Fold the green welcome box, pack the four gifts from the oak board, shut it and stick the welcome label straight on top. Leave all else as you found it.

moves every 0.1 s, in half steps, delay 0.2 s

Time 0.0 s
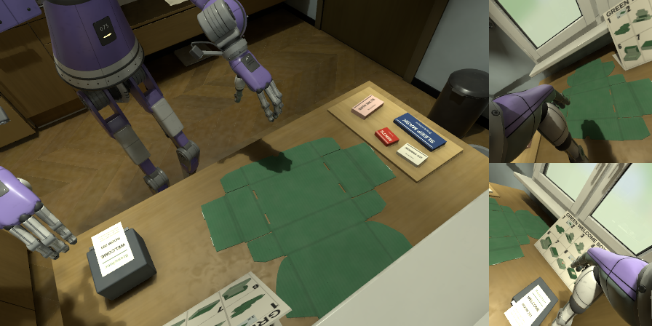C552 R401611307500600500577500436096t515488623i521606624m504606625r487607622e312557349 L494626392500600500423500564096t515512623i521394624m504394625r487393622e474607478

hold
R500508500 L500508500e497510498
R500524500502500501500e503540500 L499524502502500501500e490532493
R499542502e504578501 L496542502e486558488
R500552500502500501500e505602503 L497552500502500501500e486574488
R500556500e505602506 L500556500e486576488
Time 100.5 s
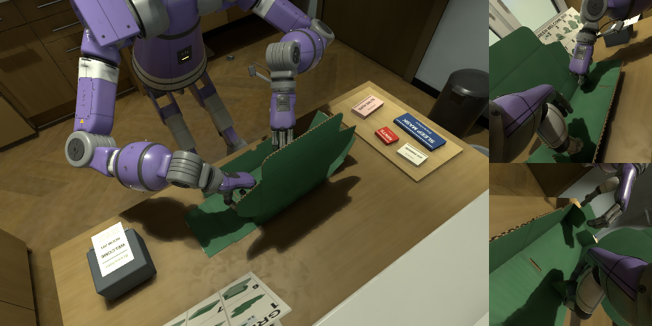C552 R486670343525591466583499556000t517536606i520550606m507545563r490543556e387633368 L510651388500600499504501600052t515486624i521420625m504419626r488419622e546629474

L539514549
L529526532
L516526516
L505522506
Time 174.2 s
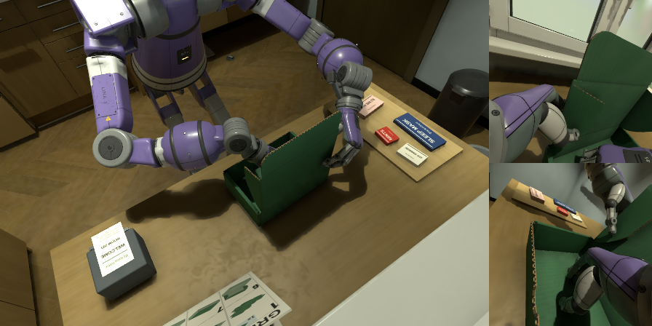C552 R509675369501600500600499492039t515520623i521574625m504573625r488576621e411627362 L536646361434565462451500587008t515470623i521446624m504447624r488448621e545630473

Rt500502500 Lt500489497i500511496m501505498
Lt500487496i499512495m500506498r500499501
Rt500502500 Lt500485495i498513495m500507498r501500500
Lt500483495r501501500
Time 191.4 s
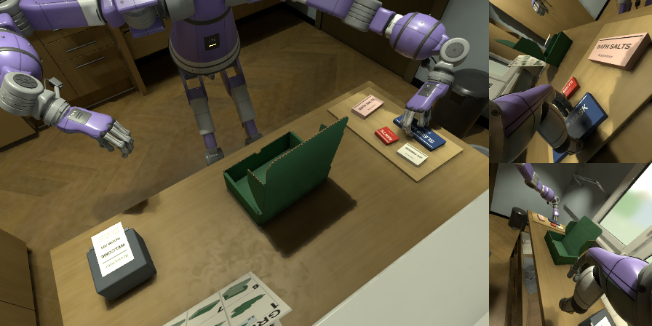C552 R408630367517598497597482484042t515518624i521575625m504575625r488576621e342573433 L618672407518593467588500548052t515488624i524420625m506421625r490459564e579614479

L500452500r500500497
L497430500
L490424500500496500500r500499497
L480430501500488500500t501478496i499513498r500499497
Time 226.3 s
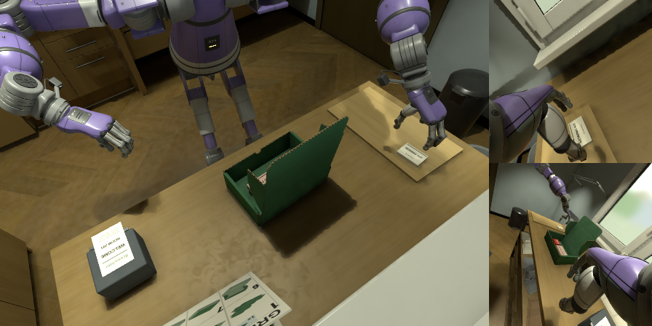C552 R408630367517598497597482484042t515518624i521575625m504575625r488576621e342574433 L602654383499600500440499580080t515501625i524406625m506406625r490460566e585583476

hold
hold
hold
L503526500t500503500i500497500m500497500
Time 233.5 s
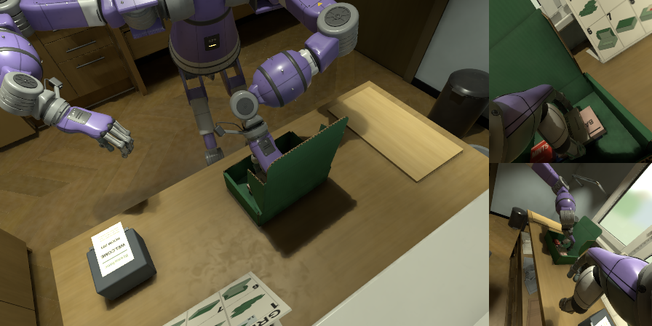C552 R408630367517598497597482484042t515518624i521575625m504575625r488576622e342573433 L499666361500600500442500582064t515496625i523417625m507417625r490457556e547595419

Lt500501500i500499500m500499500
Lt500501500i500498500m500498500
Lt500501500i500497500m500497500
Lt500502500i500497500m500497500
Lt500506500i500490500m500490500r500501504
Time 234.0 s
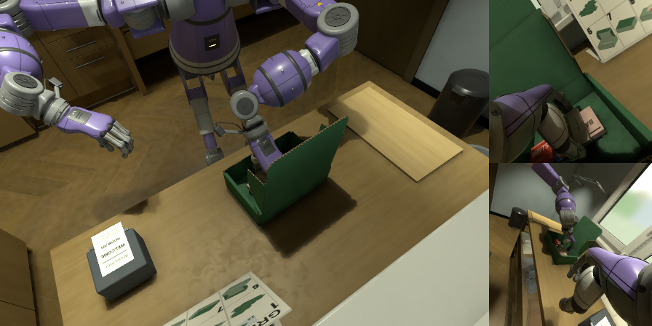C552 R408630367517598497597482484042t515518624i521575625m504575625r488576621e342573433 L499666361500600500442500582069t515499625i523415625m507415625r490457556e547595419

Lt500504500r500502506
Lt500501500r500503507
Lr500501505
L498486503r500500504e503484500
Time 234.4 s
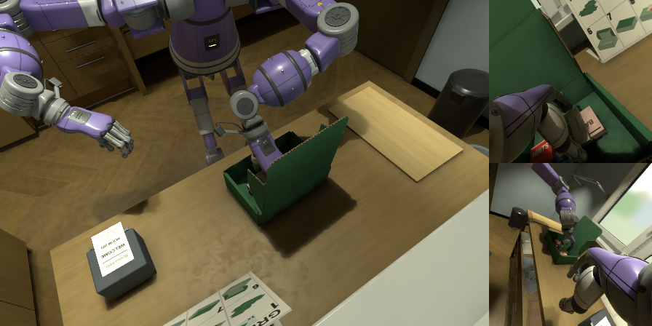C552 R408630367517598497597482484042t515518624i521575625m504575625r488576621e342573433 L499666361500600500442500582082t515504625i524406626m507407625r490458559e547595419

L495458511t500499500r500500503
L498438528
L507440549
L521452568
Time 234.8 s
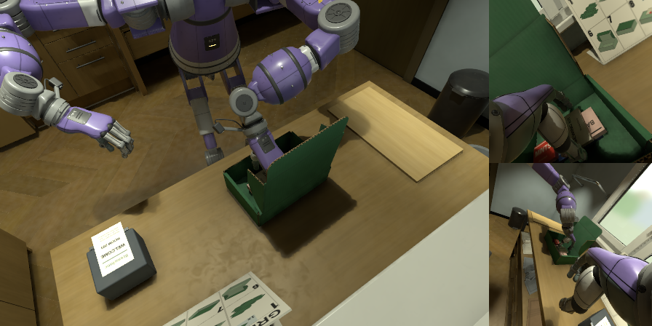C552 R408630367517598497597482484042t515518624i521575625m504575625r488576621e342573433 L499662362500600500442500582083t515502625i524405625m507405625r490460565e547592419

L536470584e553476540
L546480591e560480550
L547478589501502498500e560482554
L542462573500506497500e551476553
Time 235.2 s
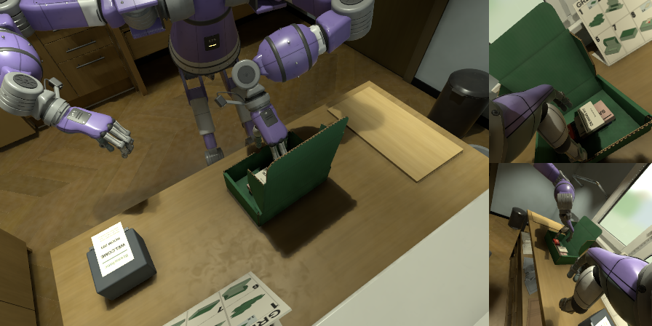C552 R408630367517598497597482484042t515518624i521575625m504575625r488576621e342573433 L503652375500600499442501582082t515502625i524405625m507405625r490460566e556586425

L528442540497510498500e538460544
L518424510495514497500
L510416490493514495500
L508430499493512495500
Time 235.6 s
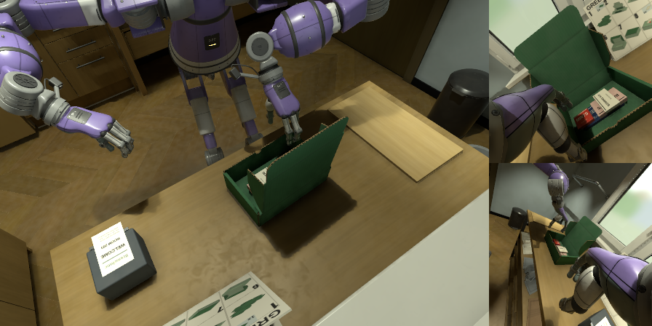C552 R408630367517598497597482484042t515518624i521575625m504575625r488576621e342573433 L512642390501600497447504585082t515502625i524405625m507405625r490460566e568578437

L509454533
L507476559500504497500e520482531
L504488549e512486521
L502496521
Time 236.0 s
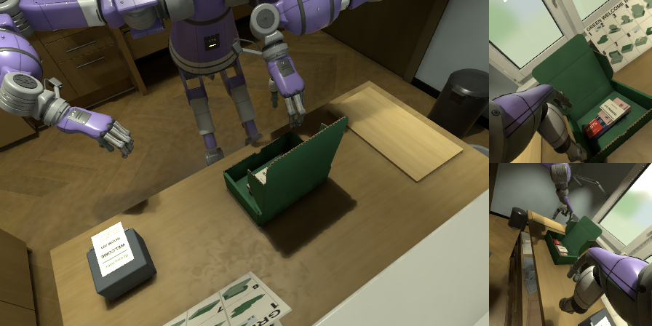C552 R408630367517598497597482484042t515518624i521575625m504575625r488576621e342573433 L513630391503600493453508588082t515502625i524405625m507405625r490460566e571573442

hold
hold
hold
hold
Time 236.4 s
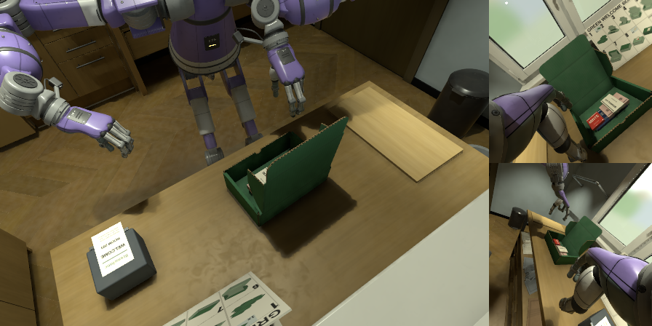C552 R408630367517598497597482484042t515518624i521575625m504575625r488576621e342573433 L514628397504600493454508588082t515502625i524405625m507405625r490460566e573571444

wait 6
Lt500502500i500497500m499499500r500501504
Lt500506499i499493500m499495500r499499523
Lt500509499i498494500m498491500r498475549
Lt500509499i498493499m498491500r497448551
Lr498436531
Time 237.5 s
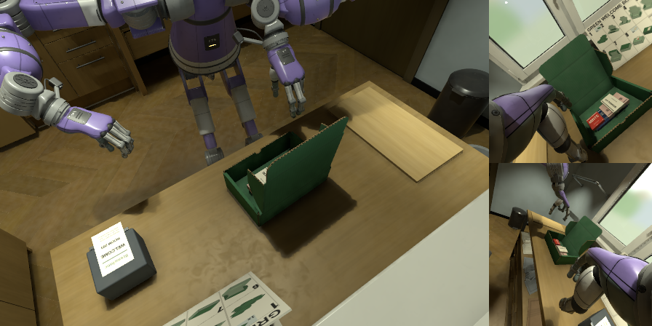C552 R408630367517598497597482484042t515518624i521575625m504575625r488576621e342573433 L514628397504600493454508588087t515504624i523401625m506403625r490462573e572571444

Lm499497500r500460508
Lr500479498
Lr500492498
hold
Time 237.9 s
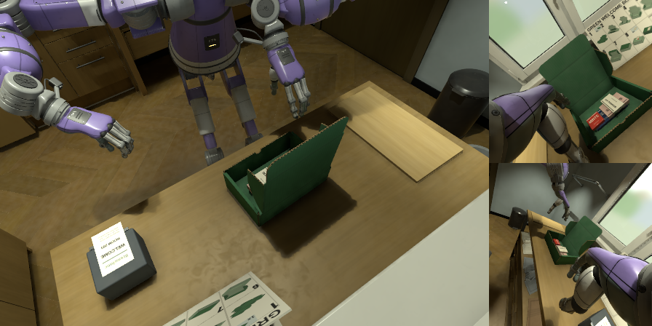C552 R408630367517598497597482484042t515518624i521575625m504575625r488576621e342573433 L514628397504600493454508588096t515512623i521395625m504394625r487401623e572571444

hold
hold
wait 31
B500498501
B499495504
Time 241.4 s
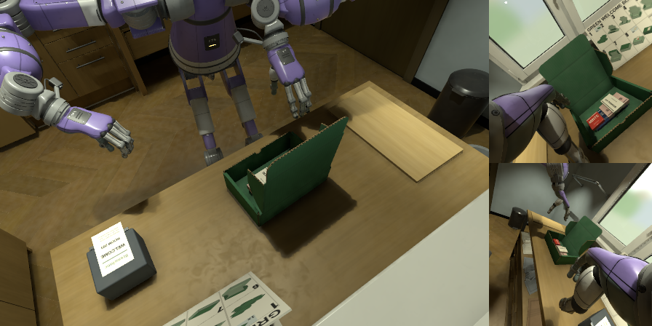C552 R408630367517598497597482484042t515518624i521575625m504575625r488576621e342573433 L514628397504600493454508588096t515512623i521395625m504394625r488393621e572571444

B499489509
L497500500 B498483513
B498477517
B498473520
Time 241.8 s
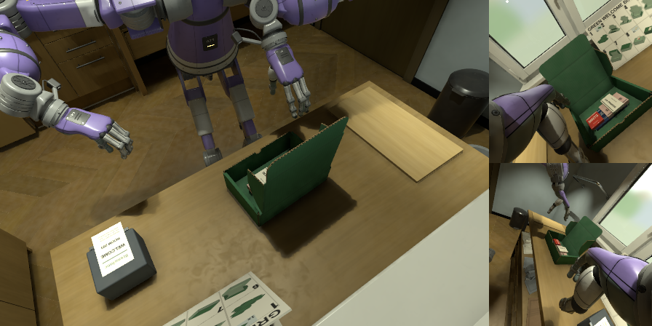C552 R407630366517598497597483486042t515518624i521575625m504575625r488576621e341573431 L513628398504600493452508588096t515512623i521395625m504394625r488393621e571571445

B498469523
B497466525
B497464527
B497463529
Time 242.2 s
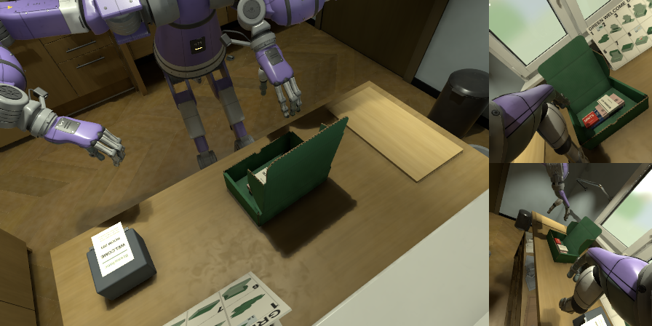C552 R402630359517598499598483493042t515518624i521575625m504575625r488576621e331573419 L506628398505600493446508584096t515512623i521395625m504394625r488393621e560571450

B497463528
B497463528
B497465526
B497467525
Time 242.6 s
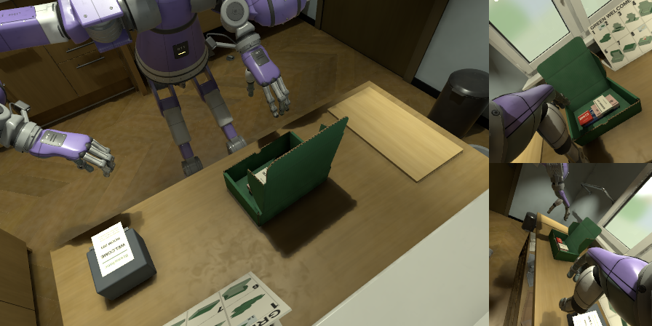C552 R398630351517598500598483501042t515518624i521575625m504575625r488576621e322573405 L498628398505600494440508579096t515512623i521395625m504394625r488393621e548571454

B497470523
B498474520
B498479516
B499484512
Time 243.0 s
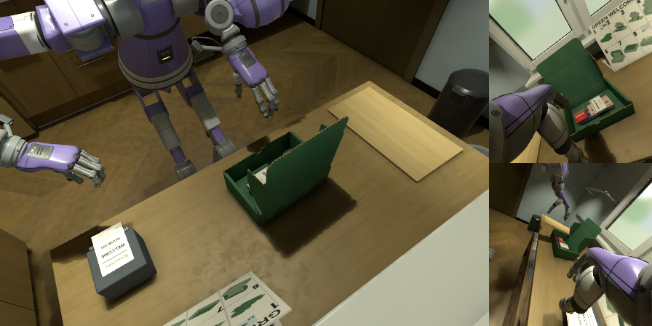C552 R395630344517598501598482508042t515518624i521575625m504575625r488576621e316573392 L491628398506600494434508575096t515512623i521395625m504394625r488393621e537571457

B499490507
hold
hold
hold
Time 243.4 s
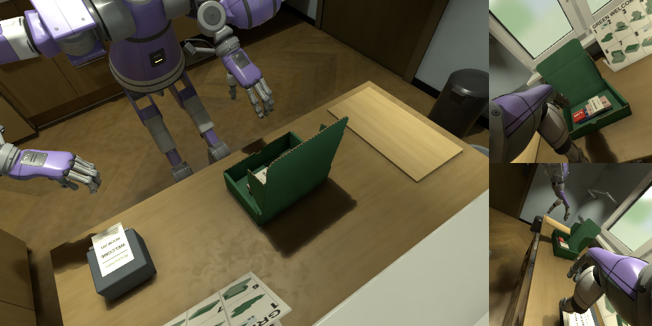C552 R394630341518598502598482510042t515518624i521575625m504575625r488576621e314573388 L489628397506600494433508573096t515512623i521395625m504394625r488393621e533571458

hold
hold
hold
hold
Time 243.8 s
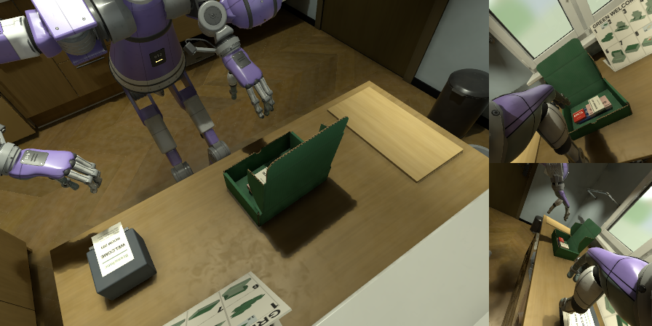C552 R394630341517598502598482510042t515518624i521575625m504575625r488576621e314573388 L489628398506600494433508573096t515512623i521395625m504394625r488393621e533571458

hold
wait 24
R528504505501496498500t500496500i500504500m500504500r500504500 L515492482500504500500t500490502i500504501m500504500r500504500
R557510509501492496500t500490500i500510500m500510500r500510500 L532482464500508500500t500484502i500510501m500510500r500510500
R581514513501490496500t500488500i500512500m500512500r500512500 L541478455500508500500t500483501i500511500m500512500r500512500
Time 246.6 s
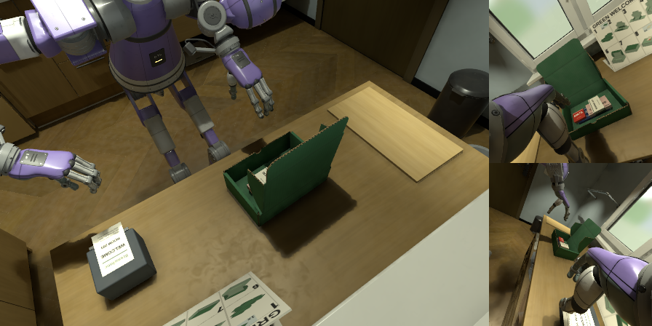C552 R394630341517598502598482510042t515518624i521575625m504575625r488576622e314573388 L489628397506600494433508574096t515512623i521396625m504394625r488393621e533571458

R595516515501488496500r500509500 L543476459498510499500t500488500m500512500r500512500
R601518517502488494500 L549462483498516499500t500489500i500508499m500512500r500512500
R598518517502488494500 L559448507497522500500t500487500i500511500m500512500r500512500e512488587
R598514517502488494500 L567440498496522499500t500491500i500513500m500512500r500512500e509484582
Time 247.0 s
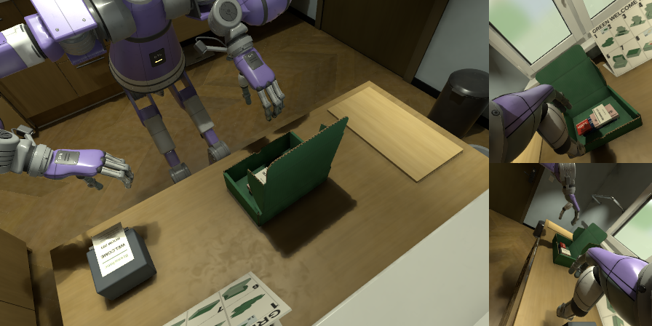C552 R412633344520598504596479518065t515507625i521587625m504587625r488588622e319582379 L498623389506600494438508578071t515493624i521408625m504408625r488408622e535571462

R599514519500488493500 L570438473496520499500i500512500m500512500r500512500
R600518514500488493500 L561436448497514498500t500498500i500506500m500507500r500505500
R600520514502488494500 L547436433497508498500t500498500i500505500m500505500r500505500
R597516515502488494500e581544461 L531438424497500498500t500497500i500504500m500504500r500503500
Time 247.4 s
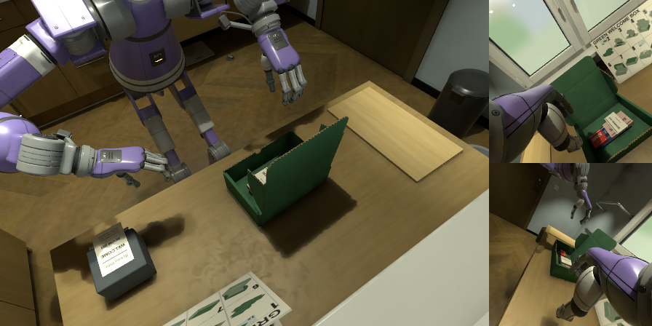C552 R436637348525597508593474527067t515506624i521587625m504588625r488588622e335599365 L513609384505599491452511587045t515483624i521424625m504424625r488423622e536567476

R596518516500486493500e582536467 L523442418497494498500t500497500m500503500
R584524513502486490500 L527456414497492498500t501495499i500503499r500502500
R567534508505486486500 L533474411497494498500t501485497i499508498m500505498
R548548502508484481500 L540492411497496498500t500498500i500501500m500501500e478498433
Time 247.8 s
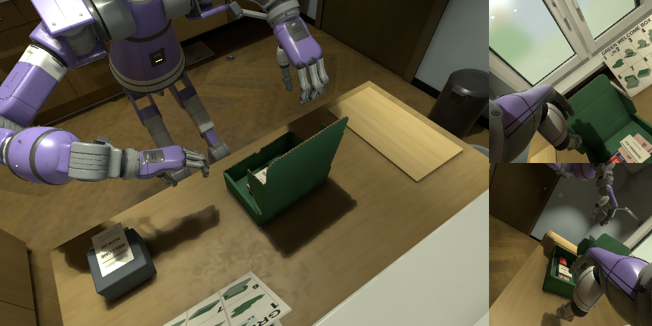C552 R453640351527596511589470535067t515506624i521587625m504588625r488588622e349605359 L518598370506599489451512586038t515480624i521427625m504427625r488426622e534563467

R529556496508484479500 L542506419498496499500t500503501i500498501m500499500e478502441
R515560496509486480500 L535510439e482504453
R511558498507488483500 L524508458
R509550501505492489500 L514506480i500499500
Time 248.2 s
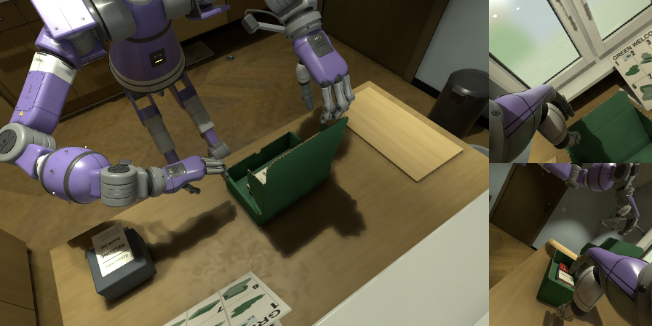C552 R463650351538590520580457542067t515506624i521588625m504588625r488588622e360616358 L526597352507599489448513584033t515477624i521429625m504428625r488427622e529562453

R509542504
R507528505 L500500500
R505520503500500500500
R502516501
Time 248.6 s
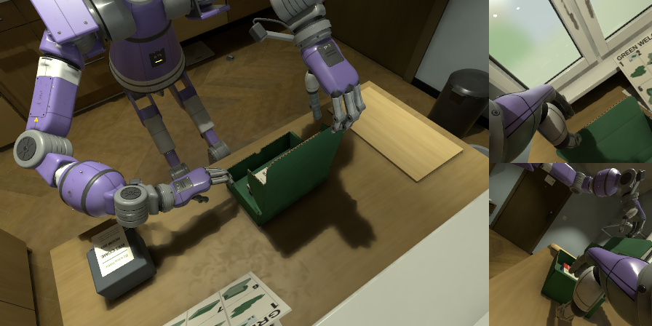C552 R465660352543587526574450544067t515506624i521588625m504588625r488588622e364624361 L529598348507599489448513584036t515479624i521428625m504427625r488427622e527563448

R502518501
R500518500
R500520500
R502520501i500499501m500499501
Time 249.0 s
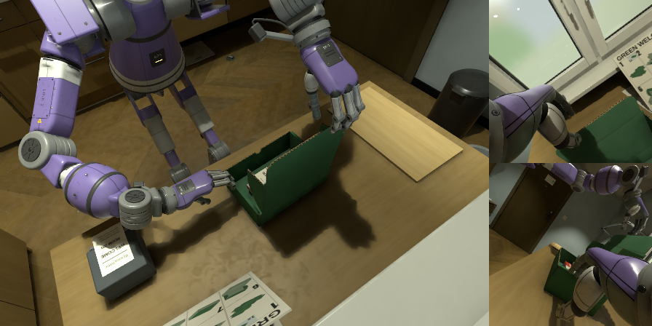C552 R466663352543586526574449544068t515506624i521589625m504589625r488588622e366625362 L528597348507599488448514584036t515479624i521428625m504427625r488427622e527563448

hold
Ri499497501m500497501
Ri499496501m500496501
Ri499495501m500495501
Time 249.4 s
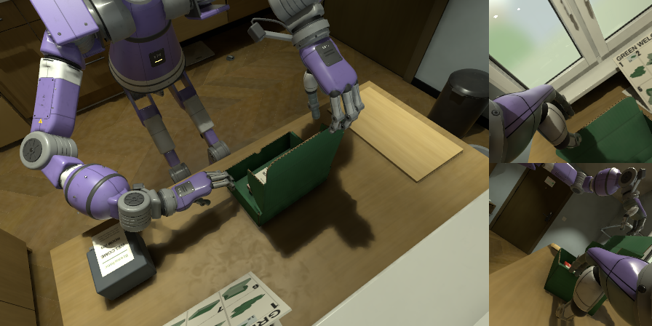C552 R465663352545585527573448544070t515506624i521591625m504591625r488588622e366626363 L528597348507599488448514584036t515479624i521428625m504427625r488427622e527563448

Ri499495500m500495501
Ri499495500m500495501 L504502498
Ri499495500m500494501 L506502499
Ri499494500
hold
Rm500494500
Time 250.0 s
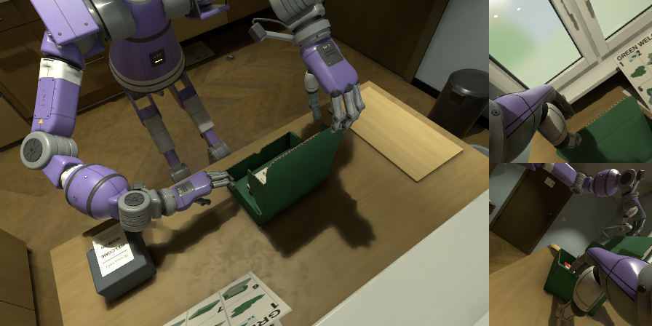C552 R465663352545585527573447544069t515506624i521589625m504590625r488588622e366627363 L529598348507599488448514584036t515479624i521428625m504427625r488427622e528563448

hold
R502522501 L501514498
R503528502i499494500 L502536501
R505532503 L500550503
L500554503500500500500
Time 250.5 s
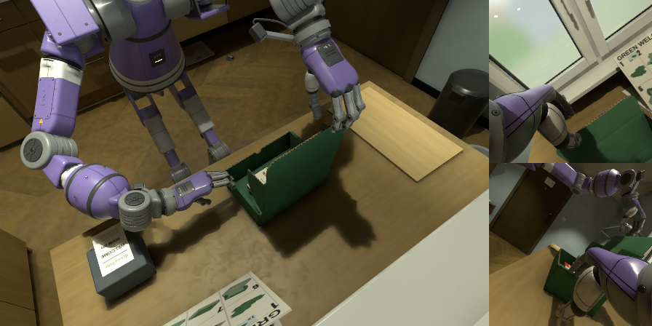C552 R466663352545585527573447544068t515506624i521589625m504589625r488588622e366627363 L529598348507599488448514584036t515479624i521428625m504427625r488427622e528563448

L502540501
Ri499493501m499493501 L503524500
hold
Ri499492501
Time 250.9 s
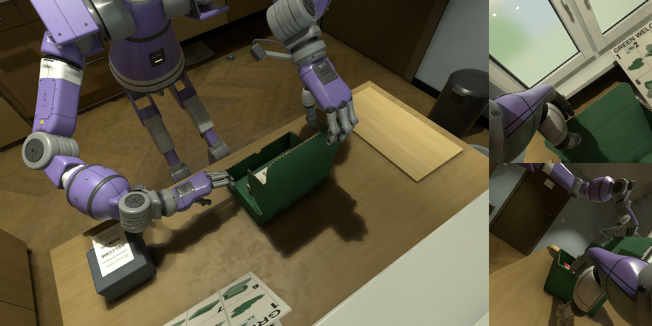C552 R466663352547584527572446544069t515506624i521589625m504589625r488588622e366627363 L528608349508599488448514584036t515479624i521428625m504427625r488427622e529568449

Ri499492501
Rm500492501
hold
hold
Ri499492500
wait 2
Ri499492500m500492501 Lt500495500i500505500m500505500r500505500
hold
Ri499492501 Lt500495500i500505500r500505500
